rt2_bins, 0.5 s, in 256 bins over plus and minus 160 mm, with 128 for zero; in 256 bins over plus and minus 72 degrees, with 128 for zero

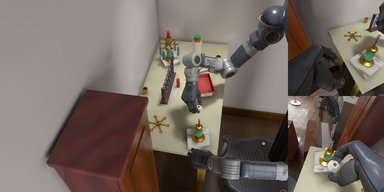R 448 -2 168, -29 18 -94, 54 84 -1, 29, tips 15 23 124, 23 67 125, 7 67 125, -10 43 56, -22 42 51. L 474 242 142, -20 -50 -85, -92 38 -1, 43, tips 15 -18 124, 24 -76 125, 6 -76 125, -10 -40 66, -22 -39 60. Base. Camera 645 855 1215, 5 -68 -73, -99 5 -11

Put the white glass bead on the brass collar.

0 136 186 158 127 127 128 216 128 128 128 128 128 128 128 128 128 128 128 128 128 128 128 128 128 128 128 128 128 140 128 128 128 128 128 128 128 128 128 128 128 128 128 128 128 128 128 128
